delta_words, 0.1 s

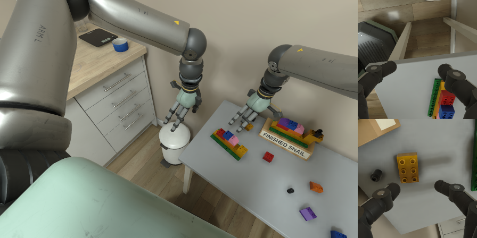R 319 554 424, -4 100 -2, -83 -5 -56, 43, tips 0 -31 145, 23 99 132, 0 30 146, -23 99 132. L 39 507 409, 1 100 0, 76 0 65, 53, tips 0 36 145, 23 -102 129, 0 -34 146, -23 -103 129. Base. Camera 624, 0 80 60, 100 0 0

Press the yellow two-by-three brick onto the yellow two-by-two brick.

R right 5 down 13 away 5 tipaway 0 open 1t500500501i500505496r500504496 L right 0 tipaway 0 open 1t500501500i500501501m500499500r500500500 B500500500
